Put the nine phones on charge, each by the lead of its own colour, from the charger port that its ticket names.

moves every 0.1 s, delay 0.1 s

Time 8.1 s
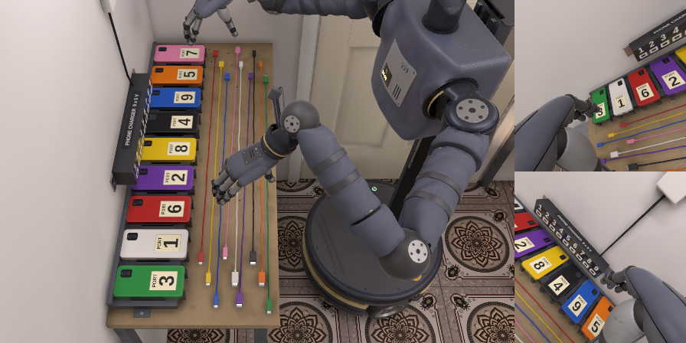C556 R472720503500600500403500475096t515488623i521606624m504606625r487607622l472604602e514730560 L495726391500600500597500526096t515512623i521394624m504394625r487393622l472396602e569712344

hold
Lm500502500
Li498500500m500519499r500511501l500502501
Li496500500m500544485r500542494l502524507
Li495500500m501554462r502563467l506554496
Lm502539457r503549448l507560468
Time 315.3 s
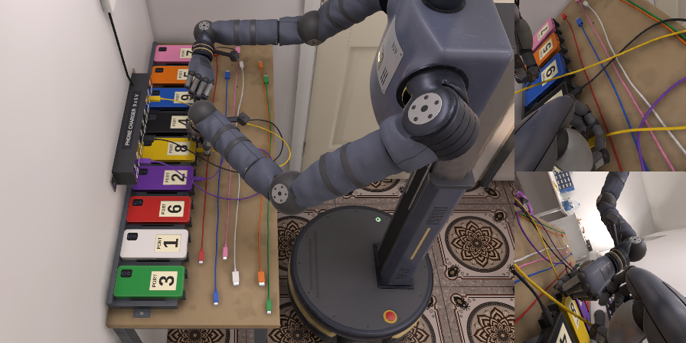C556 R458763483460567437537449423000t518536606i518559608m507543574r490540566l478540559e540732528 L466783457493597475513476404000t518460607i519448608m507454563r490457556l478458551e519724385

L487500496504499500500
hold
L487500495
hold
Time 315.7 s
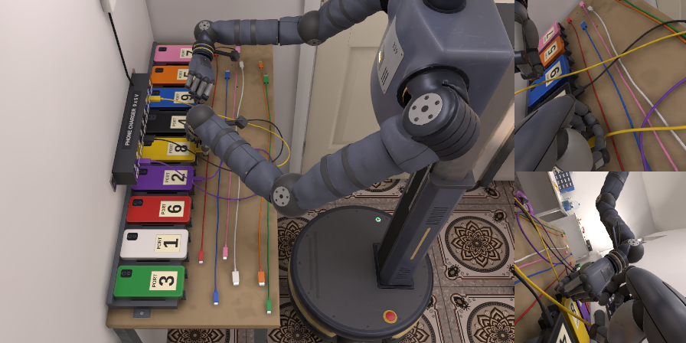C556 R458763482460567437537449423000t518536606i518559608m507543574r490540566l478540559e540732528 L465783457493598480513481403000t518459607i519448608m507454563r490457556l478458551e519725384

hold
R501499500501502498500t500499500 L491499495i504519485
R507496500501505497500 L495499495t502484489i503514490m500501502r500501502l500501501
R515492502501509495500 L498500496t501495496i501503496m500502507r500501503l501501503
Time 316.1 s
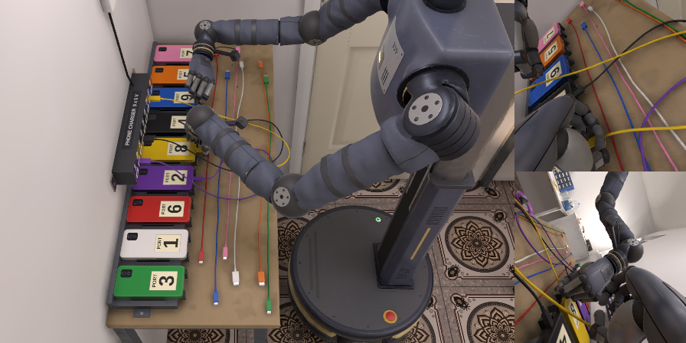C556 R458762483460567438536449422000t518536606i518559608m507543574r490540566l478540559e542733528 L465783457493598480513481403000t518459607i519448608m507454563r490457556l478458551e520725383

R521490504501513494500 L501500497t500504499i499495499m500501507r500502508l501503506
R523491508502515493500 L503498497t500505500i499494500m500501508r500501505l501502507
R522495513502515493500 L504496498t500506501i499495501
R520497516501515493500 L507490499t500503501m499500502r500500502l500500502
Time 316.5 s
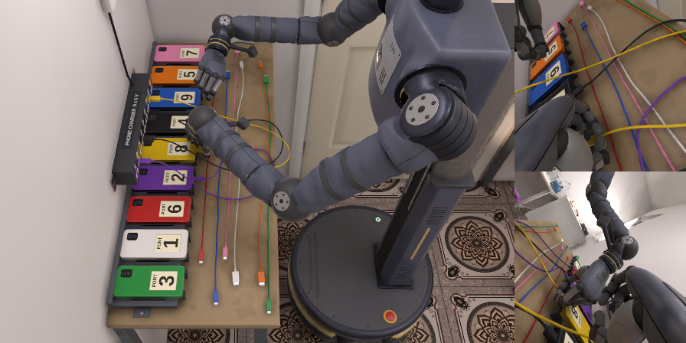C556 R466759485456573447516449416001t518535606i518559608m507543574r490540566l478540559e558738534 L466783456493598480514481403000t518462606i519443607m507456571r490459562l479461557e520726381

R518499517501516493500 L511482500m499500501r500500502l500500501
R518500518502516493500 L514474497500499500500t500499500i500501500r500500502
R518499518502516493500 L515469492500497500500m500500501r500500502
R515500517502516493500 L515474481501492500500
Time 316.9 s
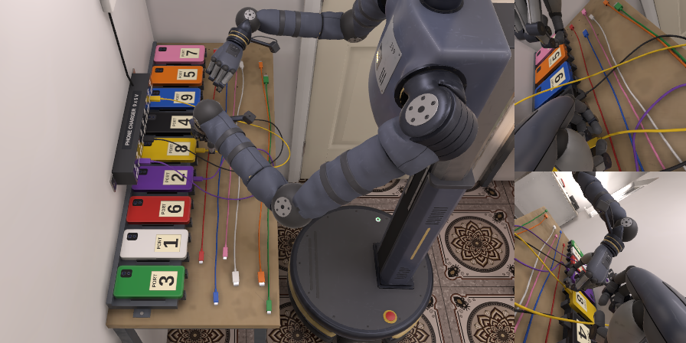C556 R475759493453579460490450414001t518535606i518559608m507543574r490540566l478540559e574739540 L470775455493598480514481403001t518465607i518441608m506457574r490459565l478461559e521726377

R512501516502515493500 L514483469502488500500r500501501
R506503516502515493500 L512492459502485500500
R501505517502516493500 L510497454503483501500
R497507517502516493500 L509499452503482501500
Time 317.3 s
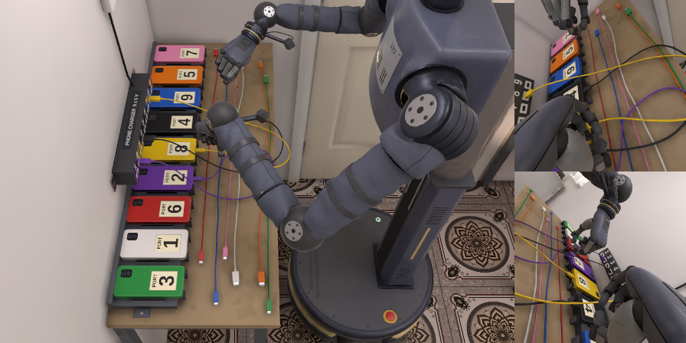C556 R480759501454585474465455418001t518535606i518559608m507543574r490540566l478540559e585737543 L476767443495598482530484406000t518464607i518442608m506457574r490460566l478461559e527728363

R496507517502516493500 L508500452502482501500
R495507518502516493500 L505501453502482501500
R495508518502516492500 L502502453503482500500
R495508517502516492500 L498503452503482500500
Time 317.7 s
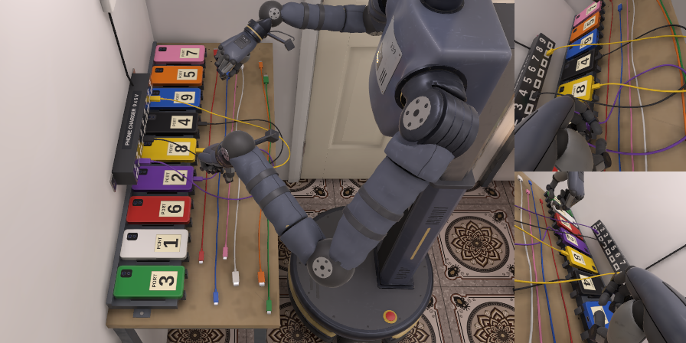C556 R478762509459590487441463428001t518535606i518559608m507543574r490540566l478540559e588737544 L480767422498599485555489417000t518464607i518442608m506457574r490460566l478461559e539729346

R495507517502516493500 L497503452502482501500
R496507518502516493500 L497503453502482501500
R496507518502516493500 L497504453502481501500
R495508518502516493500 L496504452502481501500
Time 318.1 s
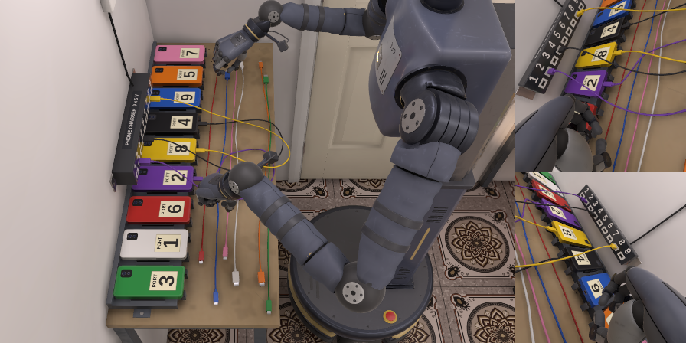C556 R477766518468595498422472444001t518535606i518559608m507543574r490540566l478540559e587739541 L479768401500599489576493436000t518464607i518442608m506457574r490460566l478461559e551726333

R495508518502515493500 L496504452503482501500e522485478
R496508517502515492500 L497504452502482501500
R498509517502516492500 L498505452502482501500
R500510518503516493500e492508485 L499508453502482501500
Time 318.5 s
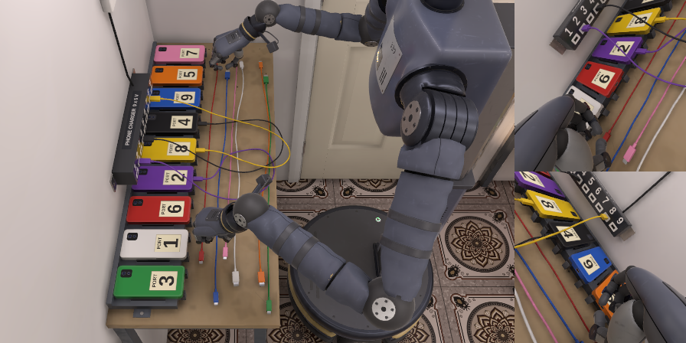C556 R475770526479598507408483464001t518535606i518559608m507543574r490540566l478540559e584741536 L477769380501600494591496459000t518464607i518442608m506457574r490460566l478461559e561720323

R502511518503516493500 L500511453503482501500
R503511517502515493500 L501514454503483501500
R502510516502513493500 L501514458502484501500
R502508512502510495500 L501511469501488501500
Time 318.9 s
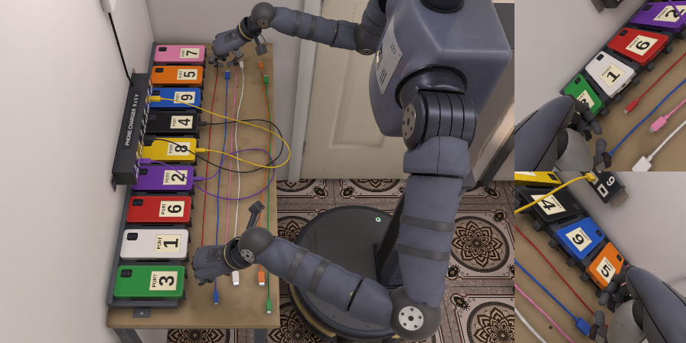C556 R476774534493599513401494487001t518535606i518559608m507543574r490540566l478540559e581744531 L477774359501600499599499485000t518464607i518442608m506457574r490460566l478461559e570715317

R501506508501507497500 L501507480500492501500
L501503490500496500500
hold
R501500500500500500500 L500500500
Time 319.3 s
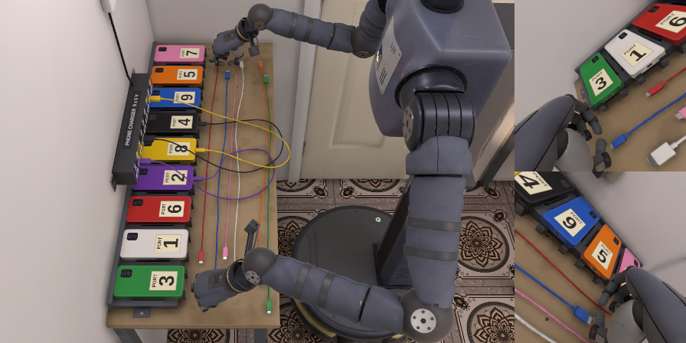C556 R477777538499599515400500498001t518535606i518559608m507543574r490540566l478540559e579745529 L477778349500600500600500499000t518464607i518442608m506457574r490460566l478461559e574715317

hold
R500500500
hold
R500502499 L500501502500499500500t500501500i500499500
R500505497 L500504504
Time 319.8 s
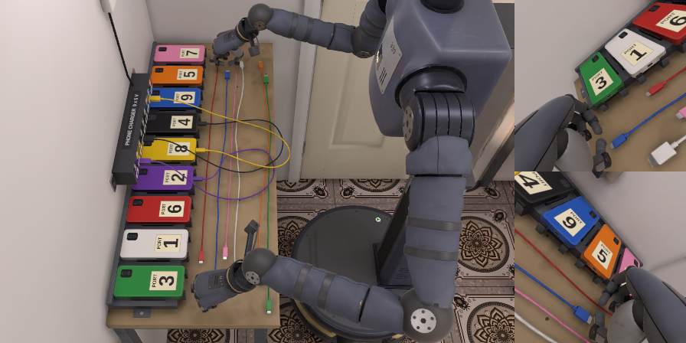C556 R477777538499599515400500498001t518535606i518559608m507543574r490540566l478540559e579745529 L477778349500600500600500499000t518464607i518442608m506457574r490460566l478461559e574715317

R500509495500501500500 L499509508500498500500
R500514492 L499514512500496500500
R500517490 L500517514500496500500
R500517492501501499500 L500517512500496500500
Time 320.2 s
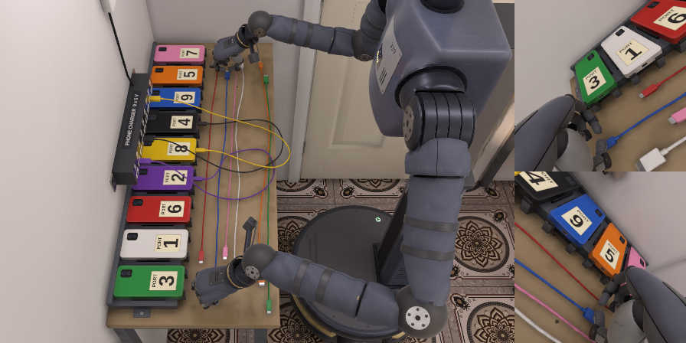C556 R477782535500599515400500499001t518535606i518559608m507543574r490540566l478540559e580746527 L477782354500600500600500503001t518465607i518441608m506457574r490460566l478461559e574719320

R501515495 L500515508
R500512497500500500500 L500512504
R500510499 L500510501
R500507500 L500507500
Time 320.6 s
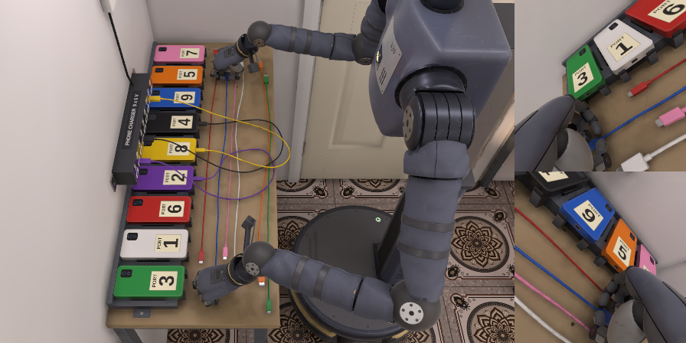C556 R477788533501599516400501500001t518535606i518559608m507543574r490540566l478540559e580747524 L477789357500600500600500506001t518465607i518441608m506457574r490460566l478461559e574725325

R500505500 L500505500
R500503500
R501503500i500501501 L501504500
hold
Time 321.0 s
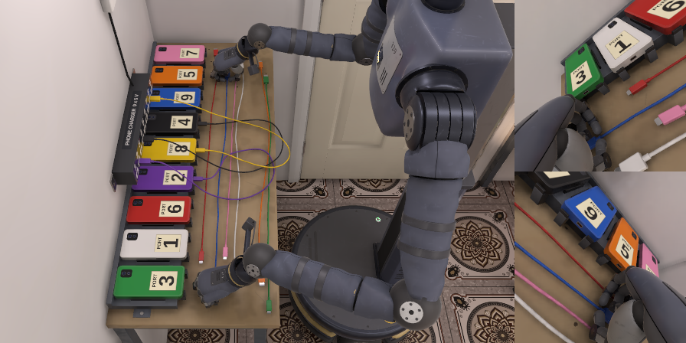C556 R477790533500599516400500500001t518535606i519558607m507543574r490540566l478540559e580747523 L477790356500600500600500506001t518465606i519441607m506457574r490460566l478461559e574726326

Rt500504500i500496501 Lt500496500i500504501
hold
L501504500
Rt500502500i501496500 Lt500497500i501504500
Rt500503500i501496500 Lt500497500i501504500
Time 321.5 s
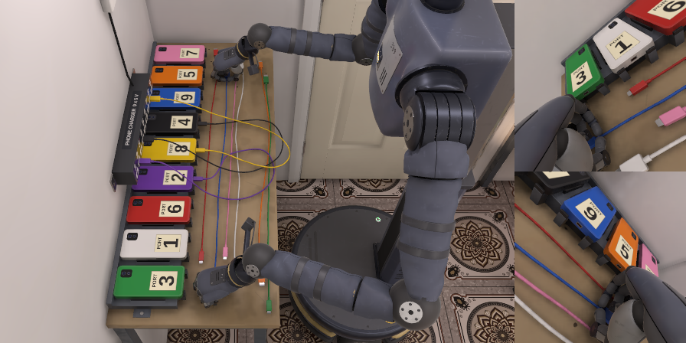C556 R477790533500599516400500500000t518539606i519555607m507543574r490540566l478540559e580747523 L476790356499600500600501506000t518461606i519444607m506457574r490460566l478461559e574726326

Ri501496500 Lt500497500i500504500
Rt500504500i500496500 Lt500496500i500504500
Rt500505500 Lt500500499i500501500
Rt500501499i500499500 Lt501492495i502508496m500500499r500500498l501500499
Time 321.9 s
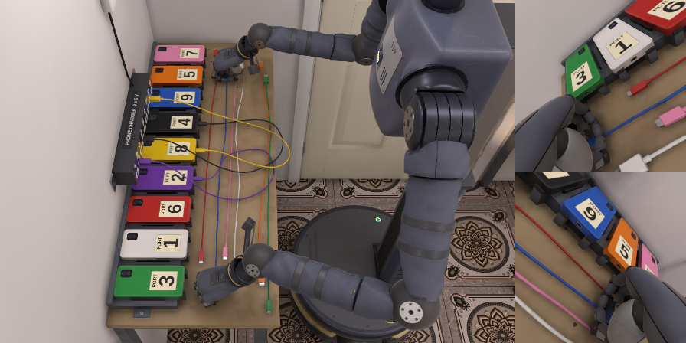C556 R477789533500599516400500500000t518540607i519553608m507543574r490540566l478540559e580747523 L476789357499600500600501506000t518460607i519446608m506457574r490460566l478461559e574726326

Rt501509494i502492495m500500499r500500499l501500499 Lt502484489i503515490m500500497r500500497l501500497
Rt502517488i503485489m500500497r500500497l501500497 Lt503479485i504519486r500500497
Rt503522484i504480485 Li503519486m500500497r500500497l501500497
R501504499m500500497r500500497l500500498 Lm500500497r500500497
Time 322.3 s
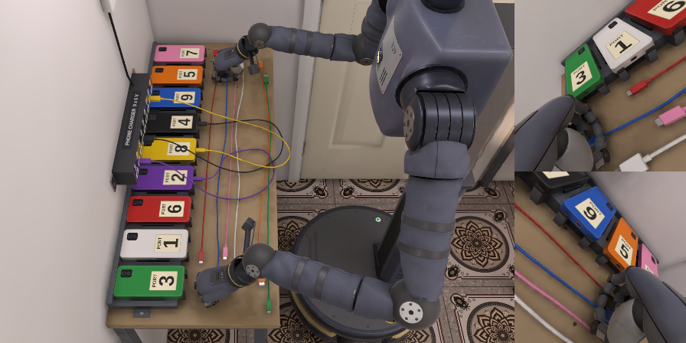C556 R477789533500599516400500500000t518540607i521553608m507543572r490540564l479540558e580747523 L476790357499600500600501506000t518459606i519447607m506457572r490460563l479461557e574726326

Rm500500497r500500497l500500498 Lm500500497r500500497l501499498
R500502500m500500497l500500498 L501502499m500500497r500500497l500500498
R500499500m500500497r500500497l501501498 L501499500m500500497l500500498
R500494500m500500497l500501498 L501494500m500500497r500499497l500500498
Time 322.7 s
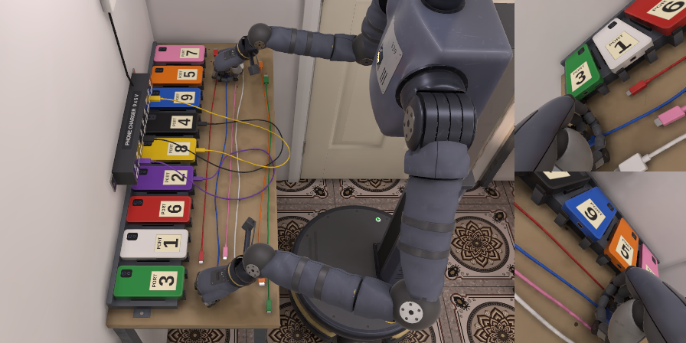C556 R477790533500599516400500500000t517541606i519553607m507543568r491540561l479540555e580747523 L477790357500600500600500506000t518459606i519447607m506457568r490460560l479460554e574726326

R500488500t503519486i504482487m500500497r500501497l500501498 L501489500m500500497l500499498
R501486500t502515490i503486491m500500497l500500498 L500487501
R501489499t502511493i502490494m500500497r499501498l500501498 L500489501m500499498r500499499l500499499
R500494500t502510494m500501498r499501498 L500493500l500499499
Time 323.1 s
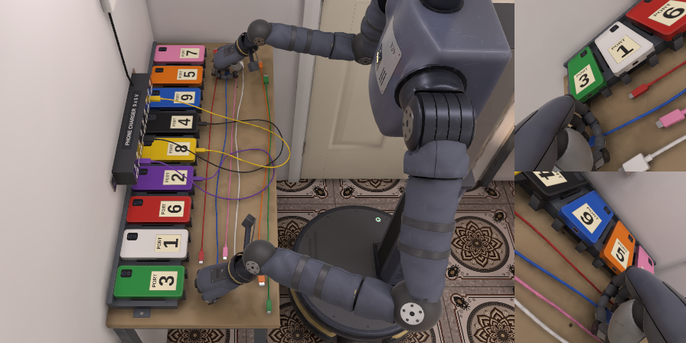C556 R477786533500599516400500500000t517541607i519553608m507543565r491540558l479541552e580747524 L477786357500600500600500506000t518459606i519447607m506457564r490459557l479460552e574725324

Ri502490494l500501499 Lm500499499r500499499
Rm500501499r500502499 L500500500r499499499l500499500
Lr499498499l500499500
hold
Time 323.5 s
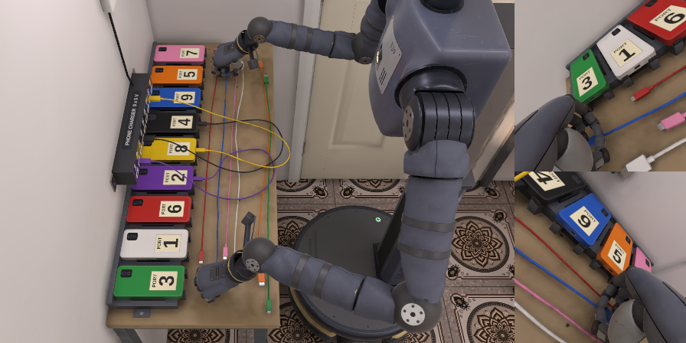C556 R477784533501599516400501500000t517540607i519553608m507544562r490542556l478542551e580747524 L477784357500600500600500506000t518459606i519447607m506455563r490458556l478459551e574724324

R500500500
hold
hold
R502496500502500500500 L502496500497498500500
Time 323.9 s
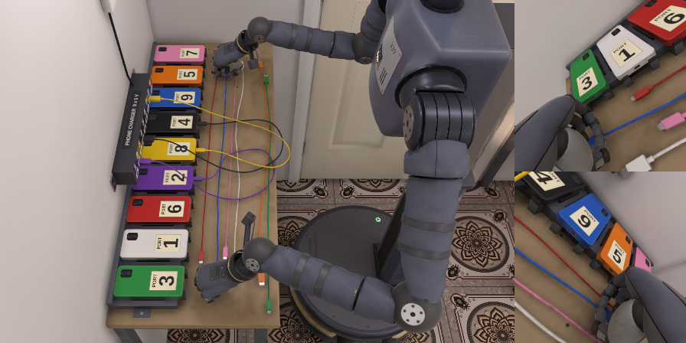C556 R477784533501599516400501500000t517540607i519553608m507545562r490543556l478542551e580746524 L477784357500600500600500506000t518459606i519447607m506455563r490457556l478458551e574724324

R504491500504500501500 L504492500495496501500
R512488500505500501500 L512488501494495501500
R523487500506499500500 L522486501494494500500
R536489501 L536489501495495500500
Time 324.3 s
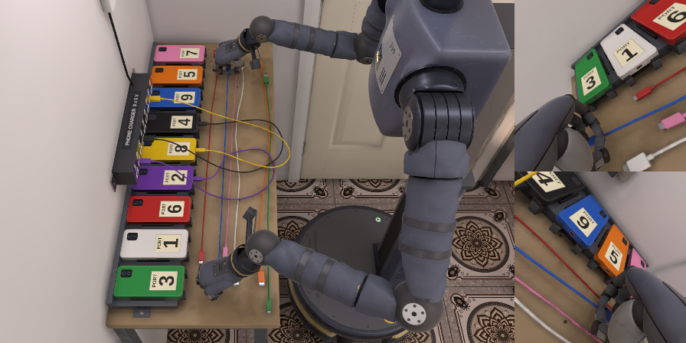C556 R479781533500598521400500500000t517540607i519553608m507545562r490543556l478542551e582747524 L479781357500600494599501511000t518459606i519447607m506455563r490457556l478458551e575725324

R545493501502500500500 L546493501497498500500
R551496501t502513492i503488493m500500501 L551496501e536478485
R553498501t502515490i503486491 L553497501e537474485
R553499502t503517488i504485489 L553498501e538473488
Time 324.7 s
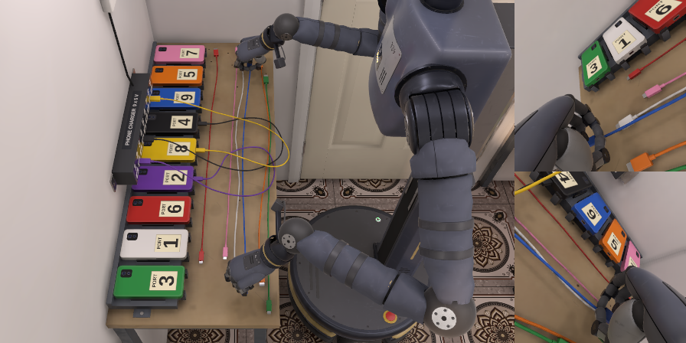C556 R498777533499597525400500499000t517540607i519553608m507545562r490543556l478542551e601744525 L498777357500599489599502515000t518459606i519447607m506455563r490457556l478458551e589719320

R553499502t503519487i504483488 L553499501e539472492
R553499502t503521485i504481486 L553500501e540471496
R553500501500499500500t504521484i505481485 L554501501e541471500
R553501501t503520486i504482487 L554501501e544471505
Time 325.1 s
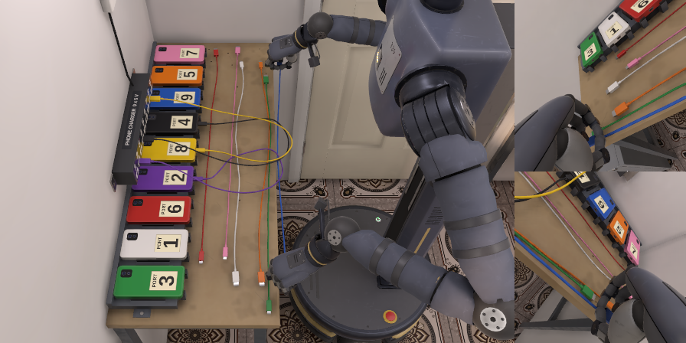C556 R522776534499597525400499499000t517541607i519553608m507545563r490543556l478542551e625734523 L521777357500599489599502515000t518459606i519447607m506455563r490457556l478458551e606707316

R550501502t503518487i504484488m500501499 L551501501500501500500e543471510
R533500501500499499500t502514491i503487492r500501499l500500499 L535500501e529479509
R516499500t502511493i502490494 L517499501e516491507
R506499501 L507500501500501498500e528508525
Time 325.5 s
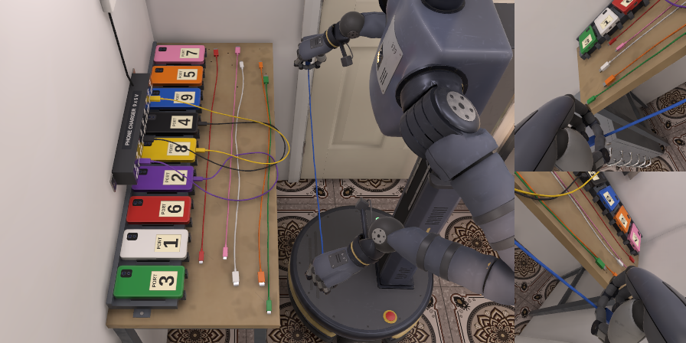C556 R542776534499597525400499497000t517540607i519553608m507546562r490543555l478542551e645719520 L542777358499599490599503514000t518459606i519447607m506455563r490457556l478458551e623695319

R505499501r499500500 L506500501e551523557
R500496501500499500500l500500501 L500495500e546531566
R483491501500498500500r500500501 L483489500499501501500e510530532
R464488500500497500500 L464487501500503501500e475528492
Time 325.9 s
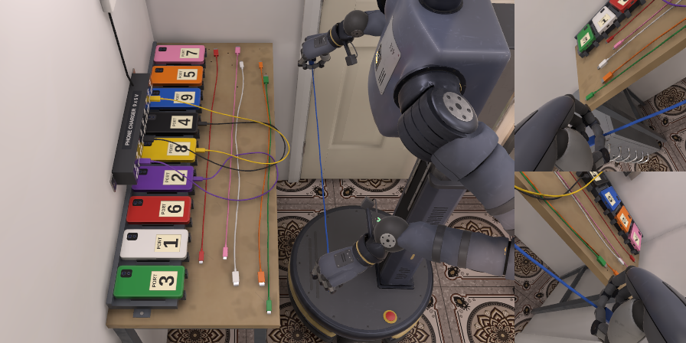C556 R544775534499597525400500496000t518540607i520553608m507546562r490543555l478542550e647716520 L544776358501599490599501514000t518459606i519447607m506455563r490457556l478458551e639703339

R451487498500496500500 L450489501500505500500e455527473
R446489498500493499500e450529529 L446491502500507499500
R447491501500490500500m500499501e446522533 L448492506500510500500
R451494502500487500500i502489493 L452493510500513500500
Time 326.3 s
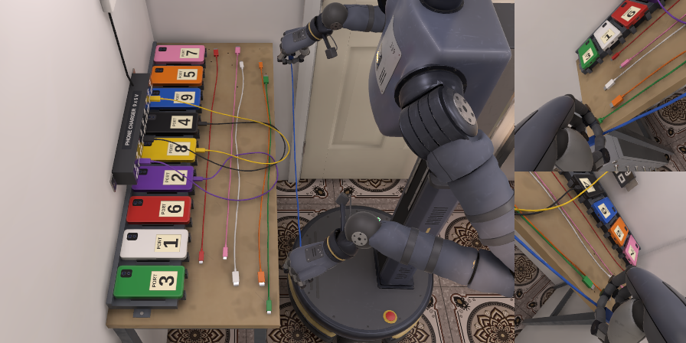C556 R524770534497597525401500489000t518540607i520553608m507546562r490543556l478542551e629728531 L524771359499599489600502506000t518459606i519447607m506455563r490457556l478458551e622715331

R456496501500485500500t502514491i502487492 L455494512500515500500
R461496498500484500500t502516489i503485490 L460496512500516501500
R468496494499483501500t503518487i504484488 L468497514501517501500
R476496492499482501500t503520485i504482486 L475496516501518500500
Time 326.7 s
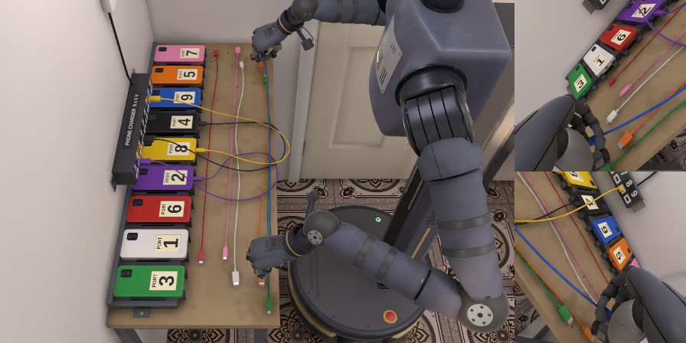C556 R504768534493597524405501468000t517540607i519553608m507545563r490543556l478542551e608731546 L505768364497599489599501484000t518459606i519447607m506455563r490457556l478458551e598718321

R481496492500482501500t504522484i505481485 L480495517501518500500
R481495492500482500500 L481495519501518501500
R481494489499481500500t503520486i504482487 L481494522500519501500
R481492487499481500500t503518487i504484488 L480492524500519500500
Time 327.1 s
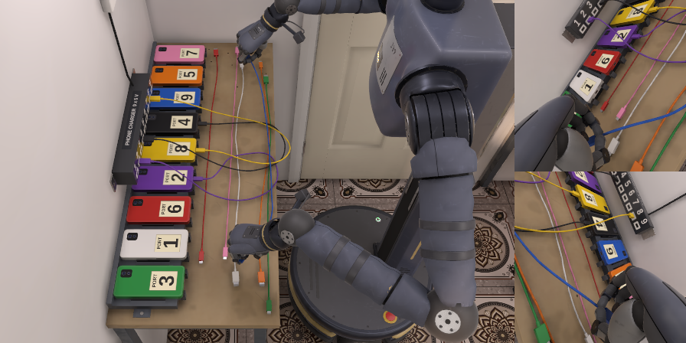C556 R494766531486597521417501444000t517541607i519553608m507545563r490543556l478542551e596726556 L495767371494599491591502458000t518459606i519447607m506455563r490457556l478458551e584716317

R481490485500482500500t503520486i504482487 L481490526501518500500
R482489483500482500500e471498503 L481489528501518500500
R482489482499482501500t502516489i503485490m500501499r500500499l501500499 L481489529501518500500
R480490482499482501500t502512492i502489493 L480489530501518500500
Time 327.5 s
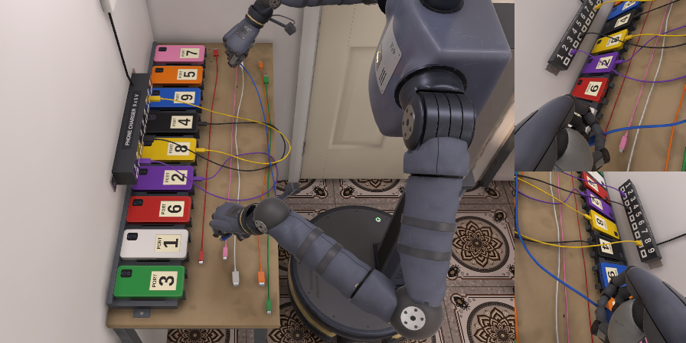C556 R486762524481597516437501423000t517541607i519553608m507545563r490543556l478542551e583722560 L486763383492599493575502434000t518459606i519447607m506455563r490457556l478458551e569718319

R477492480500483500500t502513492 L476491531501518500500
R473495476500484500500t502515490i502486491 L472492533501518500500
R468497473499485500500t503517488i503484489l500500501 L468494536501517500500
R466498471500486501500t503519486i503482487r500500501 L465494538501516500500
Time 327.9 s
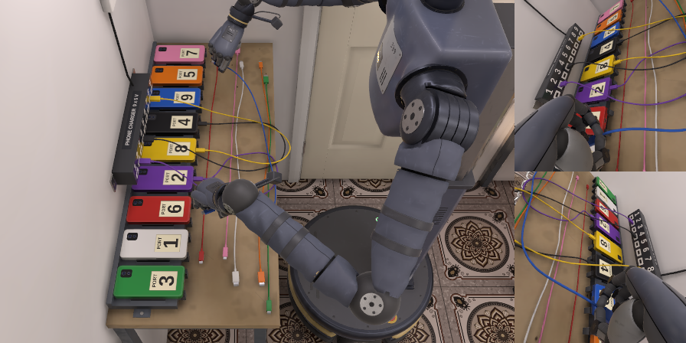C556 R475759515477597511459500409000t518540607i520553608m507546562r490543555l478542550e567723557 L475758397491599496554502416000t518459606i519447607m506455563r490457556l478458551e552722328

R466498470500486501500t503521484i504481485m500499501 L464494538501517499500
R466499471500487501500t504522484i505480485 L464494538501517499500
R466499472500487501500 L465495537502516500500
R468500475500488501500 L467496533502514500500
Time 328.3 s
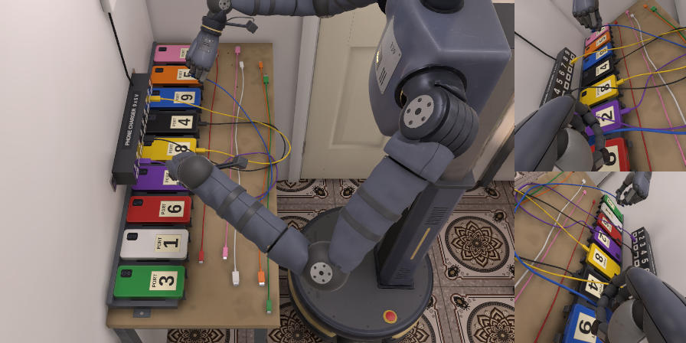C556 R460758502475597505479500402000t517541607i519553608m507545563r490543556l478542551e548725547 L460756414492600500531502405000t518459606i519447607m506455563r490457556l478458551e531722345

R470501481500490501500 L472498524501512500500
R473502488500492501500 L477500515501509501500
R476503494500494501500t504521484i505481485 L483503506501506501500
R481504498t503519486i504483487r499500499 L487504501500504500500
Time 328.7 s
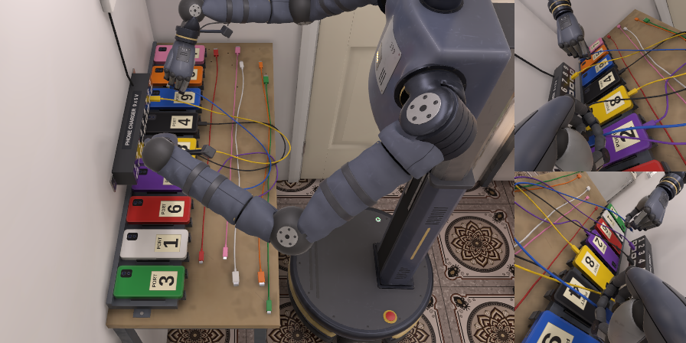C556 R446759493474596501495500400000t517541607i519553608m507545563r490543556l478542551e532721536 L447755425492600504513504401000t518459606i519447607m506455563r490457556l478458551e518717360

R487503500500498500500t502515490i503486491m500501499l500500499 L492502499500503500500
R492501500t501511493i502490494 L495501499
R497500500t502511493
R500500500500500501500
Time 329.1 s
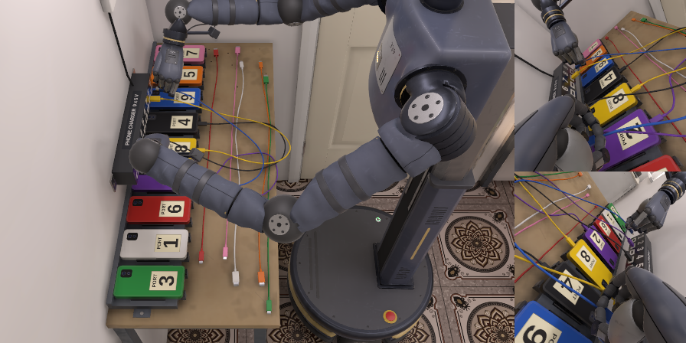C556 R440760493474596500500500400000t517540607i519553609m507545562r489543555l478542550e526718531 L443757426493600504508505400000t518459606i519447607m506455563r490457556l478458551e515715364

hold
Rm500500501l501500501
hold
hold
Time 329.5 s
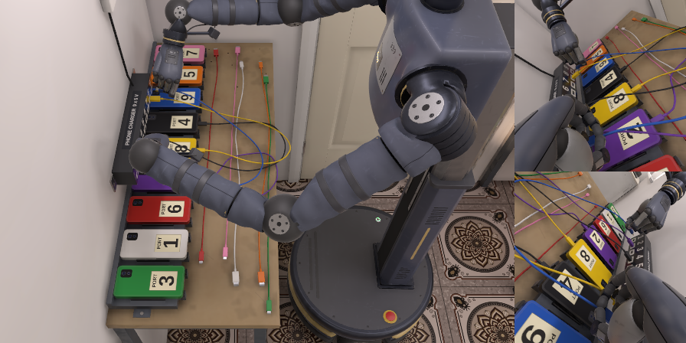C556 R440760493473596500500500400000t518540607i520553609m507546562r489543555l478542551e526718531 L442756426492600504508505400000t518459606i519447607m506455563r490457556l478458551e515715364

R498500501
R496500501
R495501501 L500500500500501500500
R494502501
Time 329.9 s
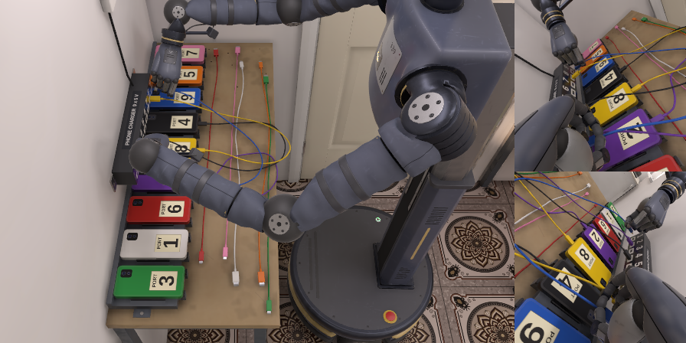C556 R438760493473596500500500400000t518540607i520553609m507546563r489543555l478542551e525717530 L443757426492600504508505400000t518459606i519447607m506455563r490457556l478458551e515715364

R493501500500501501500
R494499500
R496499500
R496499500t502513492i502489492
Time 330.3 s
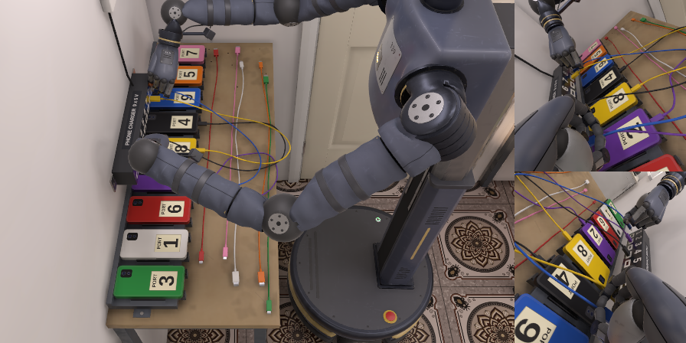C556 R436761493472596500499500400000t518540607i520553609m507546563r489543555l478542551e523716529 L442757426492600504507505400000t518459606i519447607m506455563r490457556l478458551e514715365

Rt502515490i502487491
Rt502517488i503485489
Rt503519487i504483488
Rt503520485i504482486
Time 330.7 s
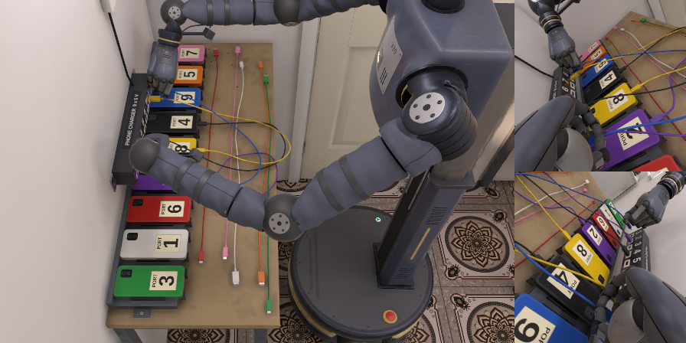C556 R436761493472596500499500400000t517540607i519553608m507546563r489543555l478542551e523716528 L443756426492600504507505400000t518459606i519447607m506455563r490457556l478458551e514715365

Rt504522483i505480484
hold
Rt504522484
R496499500500499502500
R495499500500499504500
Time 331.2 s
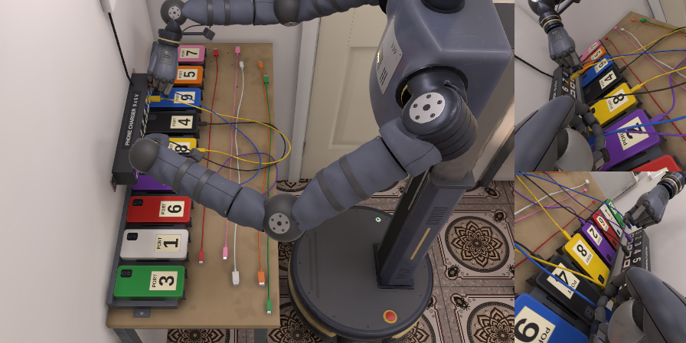C556 R436761493472596500499500400000t517541607i519553608m507546563r489543555l478542551e523716528 L443756426492600504507505400000t518459606i519447607m506455563r490457556l478458551e514715365

R494498501500499505500
R491499501500499504500
R489499501
R488499500
